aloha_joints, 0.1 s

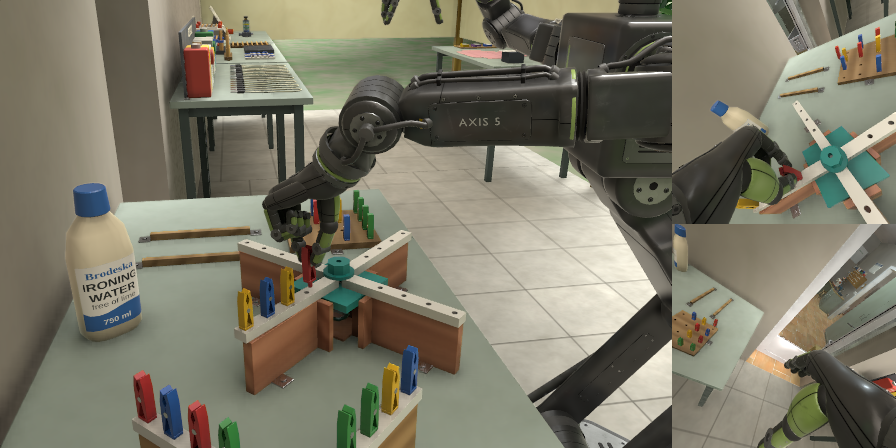R joints 101 80 -47 114 -87 108 -148, 353 -382 383, 0 0 -100, 100 0 0, 96, tips 15 -12 123, 21 106 124, 4 106 125, -13 107 122, -28 104 102. L joints 103 65 -109 82 111 -50 -25, 553 367 140, 0 0 -100, -82 57 0, 0, tips 18 -36 124, 18 -56 125, 6 -45 63, -10 -43 56, -22 -42 51. Torso joints 425. Base. Camera 506 1062 464, 1 -93 -38, -100 -1 0
[1.805, 1.138, -1.896, 1.438, 1.934, -0.866, -0.432, 0.00, 0.018, -0.036, 0.124, 0.018, -0.056, 0.125, 0.006, -0.045, 0.063, -0.010, -0.043, 0.056, -0.022, -0.042, 0.051, 1.756, 1.400, -0.812, 1.984, -1.515, 1.881, -2.577, 1.00, 0.015, -0.012, 0.123, 0.021, 0.106, 0.124, 0.004, 0.106, 0.125, -0.013, 0.107, 0.122, -0.028, 0.104, 0.102, 0.425, 0.000, 0.000, 0.000]

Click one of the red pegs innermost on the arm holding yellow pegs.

[1.794, 1.155, -1.891, 1.454, 1.933, -0.834, -0.443, 0.00, 0.021, -0.054, 0.118, 0.019, -0.040, 0.118, 0.006, -0.045, 0.063, -0.011, -0.042, 0.056, -0.021, -0.041, 0.052, 1.756, 1.400, -0.812, 1.985, -1.514, 1.882, -2.576, 1.00, 0.015, -0.012, 0.123, 0.021, 0.106, 0.124, 0.004, 0.106, 0.125, -0.013, 0.107, 0.122, -0.028, 0.104, 0.102, 0.425, 0.000, 0.000, -0.001]
